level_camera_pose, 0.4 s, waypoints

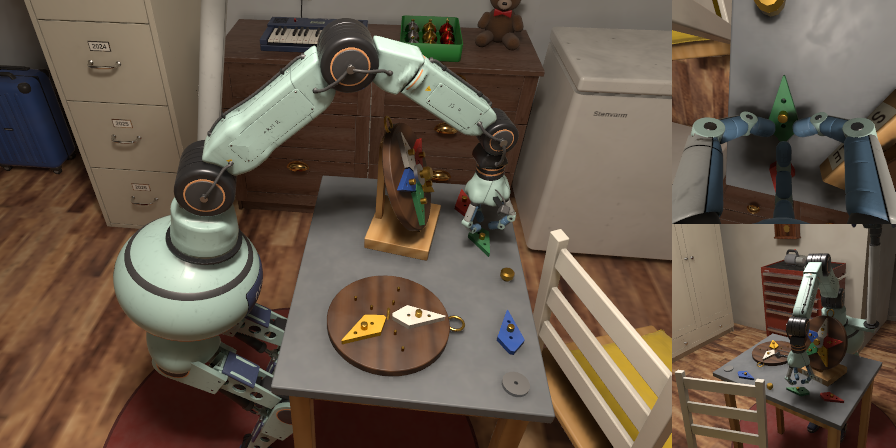R 339 780 930, 8 100 0, -93 7 37, 23, tips 0 -20 132, 17 10 132, -17 9 132. Base. Camera 828, 0 64 77, 100 0 0
R585695483508600500407507537023t500500500i500500500m500500500 B500500500

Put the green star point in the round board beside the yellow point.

R586704482500600500407500537023
